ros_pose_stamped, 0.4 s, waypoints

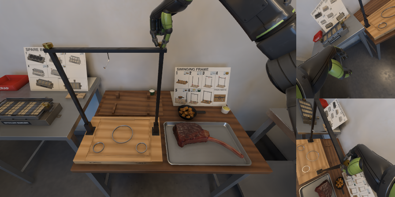R 551 -37 1301, 1 -1 -100, 77 64 0, 6, tips 17 31 123, 17 61 124, 7 44 70, -10 42 61, -21 41 56. L 179 580 1024, -1 -2 -100, -100 -9 2, 42, tips 15 -18 124, 24 -75 125, 7 -76 125, -10 -40 66, -22 -39 60. Base. Head 0 41. Camera 105 5 1436, 76 0 -65, 0 -100 0
right_pose: {position: {x: 0.5515, y: -0.0368, z: 1.3010}, orientation: {x: 0.425, y: 0.905, z: -0.002, w: 0.007}}
right_gripper: {position: 0.0062}
right_thumb: {thumb_x: 0.0173, thumb_y: 0.0313, thumb_z: 0.1231}
right_index: {index_x: 0.0165, index_y: 0.0609, index_z: 0.1241}
right_middle: {middle_x: 0.0065, middle_y: 0.0441, middle_z: 0.0697}
right_ring: {ring_x: -0.0099, ring_y: 0.0422, ring_z: 0.0614}
right_little: {little_x: -0.0214, little_y: 0.0409, little_z: 0.0562}
left_pose: {position: {x: 0.1794, y: 0.5803, z: 1.0237}, orientation: {x: 0.739, y: -0.674, z: 0.000, w: 0.011}}
left_gripper: {position: 0.0421}
left_thumb: {thumb_x: 0.0152, thumb_y: -0.0183, thumb_z: 0.1244}
left_index: {index_x: 0.0239, index_y: -0.0752, index_z: 0.1254}
left_middle: {middle_x: 0.0066, middle_y: -0.0756, middle_z: 0.1252}
left_ring: {ring_x: -0.0101, ring_y: -0.0405, ring_z: 0.0660}
left_little: {little_x: -0.0216, little_y: -0.0389, little_z: 0.0597}
base: {forward: 0.0000, left: 0.0000, turn_left: 0.000}
head: {pan: -0.001, tilt: 0.708}

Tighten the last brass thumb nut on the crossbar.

right_pose: {position: {x: 0.5538, y: -0.0412, z: 1.3013}, orientation: {x: 0.428, y: 0.904, z: -0.002, w: 0.008}}
right_gripper: {position: 0.0166}
right_thumb: {thumb_x: 0.0010, thumb_y: 0.0254, thumb_z: 0.1240}
right_index: {index_x: 0.0289, index_y: 0.0654, index_z: 0.1251}
right_middle: {middle_x: 0.0065, middle_y: 0.0441, middle_z: 0.0693}
right_little: {little_x: -0.0218, little_y: 0.0409, little_z: 0.0559}
left_pose: {position: {x: 0.1800, y: 0.5790, z: 1.0243}, orientation: {x: 0.739, y: -0.674, z: -0.001, w: 0.010}}
left_gripper: {position: 0.0425}
left_thumb: {thumb_x: 0.0150, thumb_y: -0.0184, thumb_z: 0.1244}
left_index: {index_x: 0.0242, index_y: -0.0749, index_z: 0.1253}
left_middle: {middle_x: 0.0064, middle_y: -0.0764, middle_z: 0.1251}
left_ring: {ring_x: -0.0102, ring_y: -0.0401, ring_z: 0.0656}
left_little: {little_x: -0.0210, little_y: -0.0389, little_z: 0.0591}
base: {forward: 0.0000, left: -0.0001, turn_left: -0.001}
